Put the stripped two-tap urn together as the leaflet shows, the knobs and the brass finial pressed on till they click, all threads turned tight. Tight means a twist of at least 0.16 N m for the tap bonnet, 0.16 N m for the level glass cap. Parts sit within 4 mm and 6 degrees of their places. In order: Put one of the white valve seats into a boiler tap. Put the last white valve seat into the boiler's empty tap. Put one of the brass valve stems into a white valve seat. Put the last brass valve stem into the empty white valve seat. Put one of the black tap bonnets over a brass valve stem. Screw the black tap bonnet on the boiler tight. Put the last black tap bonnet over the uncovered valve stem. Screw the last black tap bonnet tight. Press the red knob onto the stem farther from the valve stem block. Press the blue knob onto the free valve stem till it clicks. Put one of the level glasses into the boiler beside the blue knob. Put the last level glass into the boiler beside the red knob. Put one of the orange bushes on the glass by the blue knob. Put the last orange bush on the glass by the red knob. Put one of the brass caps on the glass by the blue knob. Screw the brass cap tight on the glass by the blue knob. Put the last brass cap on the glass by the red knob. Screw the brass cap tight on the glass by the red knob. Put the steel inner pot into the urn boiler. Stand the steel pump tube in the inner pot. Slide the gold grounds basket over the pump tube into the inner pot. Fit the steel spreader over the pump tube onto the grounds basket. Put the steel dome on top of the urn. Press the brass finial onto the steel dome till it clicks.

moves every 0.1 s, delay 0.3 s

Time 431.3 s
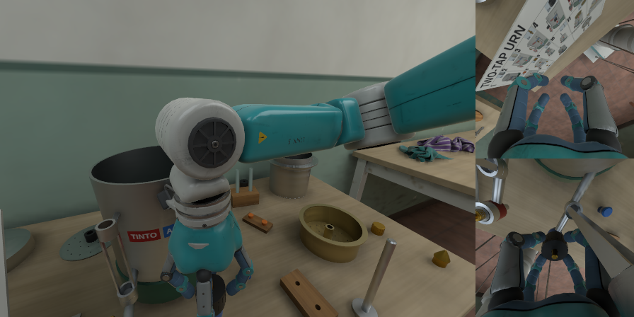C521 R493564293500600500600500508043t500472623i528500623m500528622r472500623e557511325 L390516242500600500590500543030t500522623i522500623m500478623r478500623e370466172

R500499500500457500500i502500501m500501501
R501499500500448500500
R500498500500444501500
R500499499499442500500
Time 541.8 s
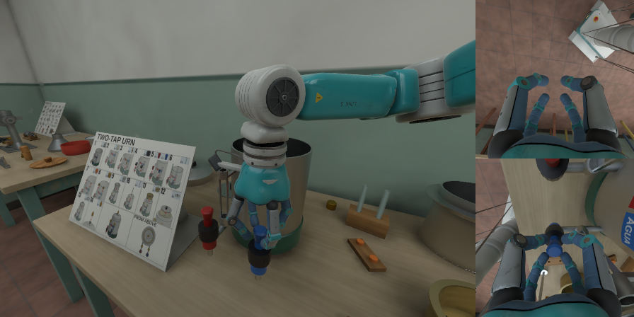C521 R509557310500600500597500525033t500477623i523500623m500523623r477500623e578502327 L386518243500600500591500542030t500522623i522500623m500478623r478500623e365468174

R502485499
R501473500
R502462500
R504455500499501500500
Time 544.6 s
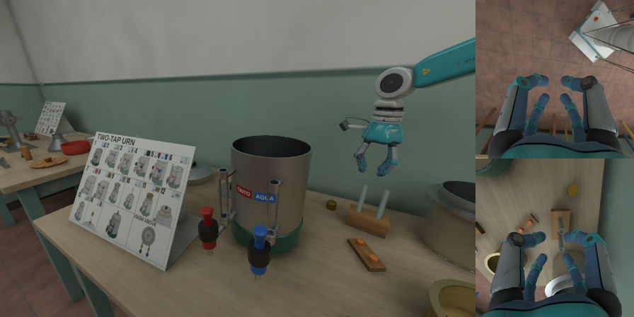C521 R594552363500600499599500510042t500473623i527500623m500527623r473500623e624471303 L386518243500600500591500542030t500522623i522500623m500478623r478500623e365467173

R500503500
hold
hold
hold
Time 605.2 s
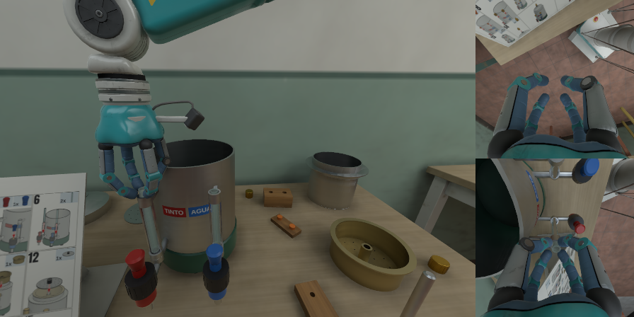C521 R463537311498600498436498423016t500486623i515500623m500515623r485500623e531458321 L389518239500600500590500543030t500522623i522500623m500478623r478500623e369468170

Rt500512493i483500490m500482490r516500491
Rt500522484i469500476m500468475r529500476
Rt500529476i461500463m500461462r537500463
Ri462500465m500462464r536500465
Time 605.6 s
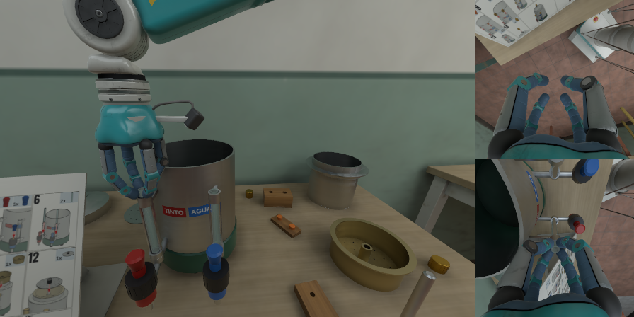C521 R463537311498600498436498423011t500489624i513500624m500513625r488500624e531458321 L389518239500600500590500543030t500522623i522500623m500478623r478500623e369468170

R500495500t500525480i465500469m500464468r533500470
R500490500t500520486i471500478m500471477r527500479
R500485499
R501483499
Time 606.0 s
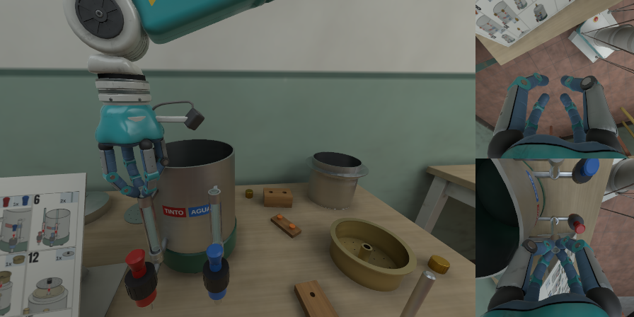C521 R463537311498600498436498423007t500491622i511500623m500511623r491500622e531458321 L389518239500600500590500543030t500522623i522500623m500478623r478500623e369468170

R501485500500500499500
R500490500
R500495499
hold
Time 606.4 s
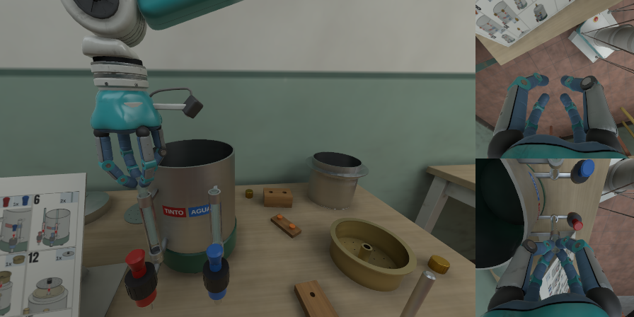C521 R463532311498600498436498423007t500491622i511500623m500511623r490500622e532455321 L389518239500600500590500543030t500522623i522500623m500478623r478500623e369468170

hold
hold
R500501500
R500504500
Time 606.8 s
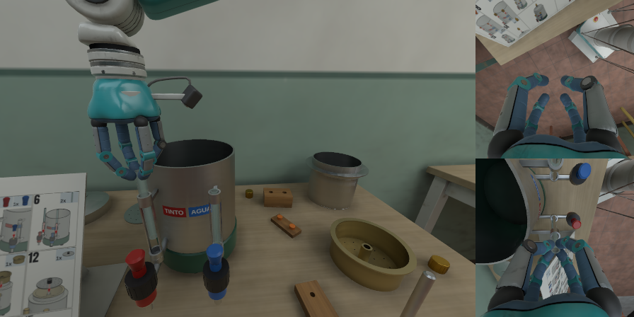C521 R464530311499600498436498423007t500491622i511500623m500511623r490500622e532454321 L389518239500600500590500543030t500522623i522500623m500478623r478500623e369468170

R500508499
R500509499
R501507499
R501505499
R501503500
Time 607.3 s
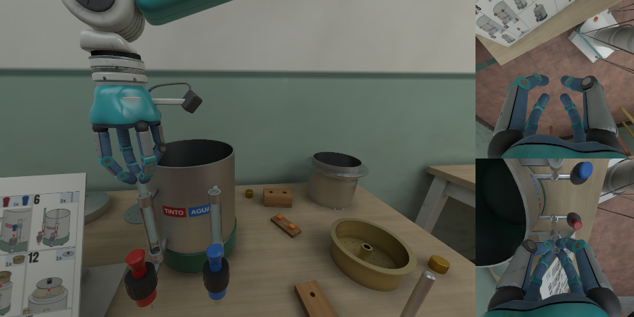C521 R463533311499600498436498423007t500491622i511500623m500511623r490500622e531456321 L389518239500600500590500543030t500522623i522500623m500478623r478500623e369468170

R500502500
R500502499
R500502499
R501501499
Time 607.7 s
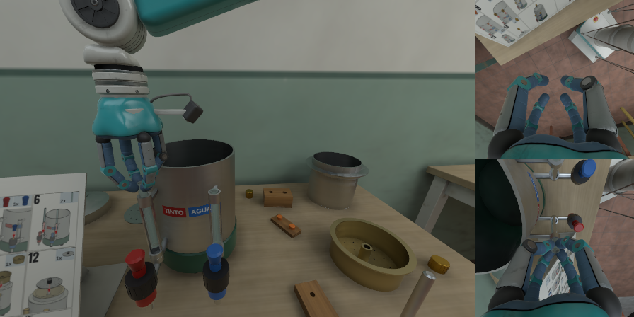C521 R463535311499600498436498423007t500491622i511500623m500511623r490500622e531457321 L389518239500600500590500543030t500522623i522500623m500478623r478500623e369468170

R501501500
R500503500
R500503499
R500501499
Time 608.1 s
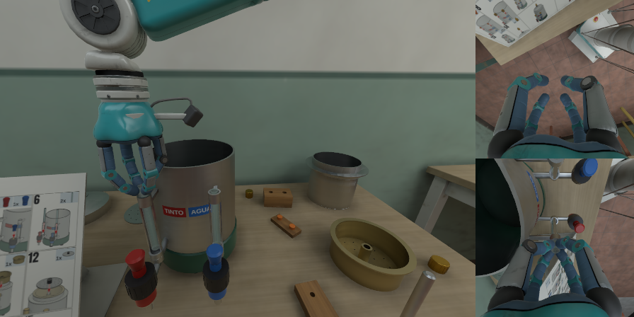C521 R463537311499600498436498423007t500491622i511500623m500511623r490500622e531458321 L389518239500600500590500543030t500522623i522500623m500478623r478500623e369468170

R501500499t500521485i469500476m500469476r529500477
Rt500523484i468500474m500467474r530500475
Rt500525481i465500469m500465469r533500470
Rt500521486i471500477m500470477r528500478
Rt500507496i489500494m500488494r511500494
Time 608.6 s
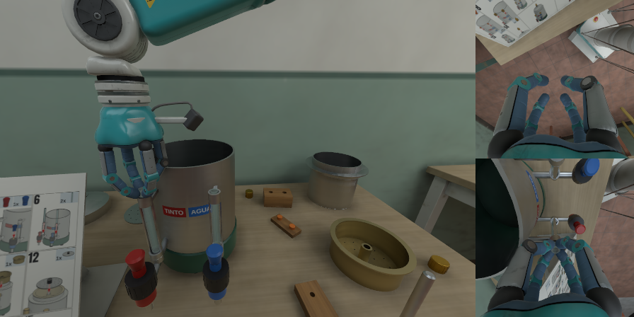C521 R463538311499600498436498423007t500491622i511500623m500511623r491500622e530459321 L389518239500600500590500543030t500522623i522500623m500478623r478500623e369468170

Rt500499500i501500500m500501500r499500500
Rt500498500i502500500m500502500r498500500
Rt500497500i503500500m500503500r497500500
Rt500497499i504500500m500504499r497500499
Rt500494500i507500501m500506500r494500500
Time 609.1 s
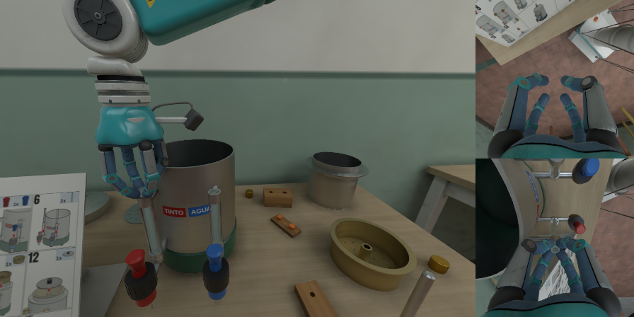C521 R463538311499600498436498423010t500489623i512500623m500512623r488500623e531459321 L389518239500600500590500543030t500522623i522500623m500478623r478500623e369468170

Rm500505500
hold
Rt500498500i501500500m500501500
hold
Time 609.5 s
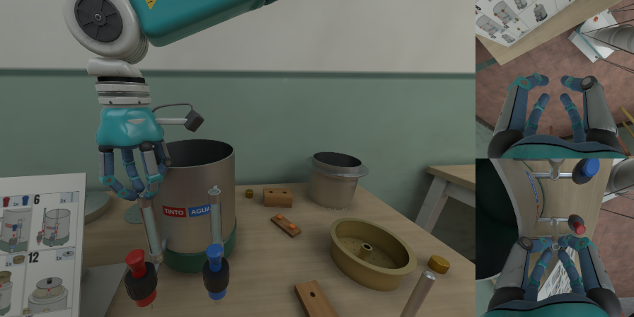C521 R464538311499600498436498423022t500483623i518500623m500518623r483500623e531459321 L389518239500600500590500543030t500522623i522500623m500478623r478500623e369468170

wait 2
R500494500t500491500i509500500m500509500r491500500
R500489499t500490500i510500500m500510500r490500500
R502484499m500508500
R506481498
R515482496
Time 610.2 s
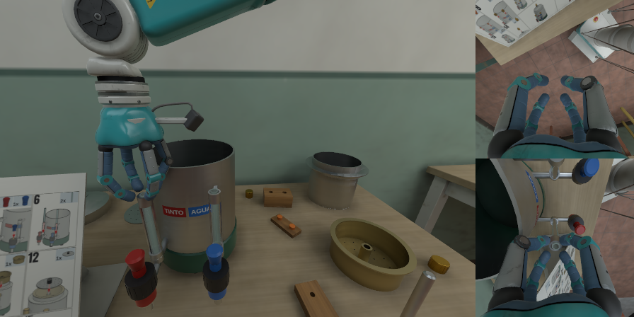C521 R463538311499600498436498423028t500479623i520500623m500521623r480500623e531458321 L389518239500600500590500543030t500522623i522500623m500478623r478500623e369468170

R526484495500499500500
R536487495500498500500
R544490496500497500500
R547495499500496500500
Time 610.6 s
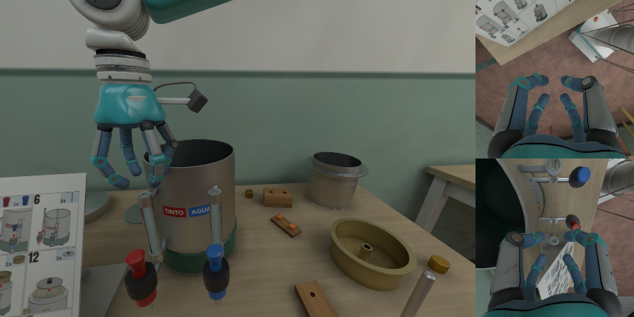C521 R467531310499600498436498423044t500471623i528500623m500528623r472500623e534454322 L389518239500600500590500543030t500522623i522500623m500478623r478500623e369468170

R546499503500496500500
R545504506500495500500
R544508510500494499500
R541512514500494499500
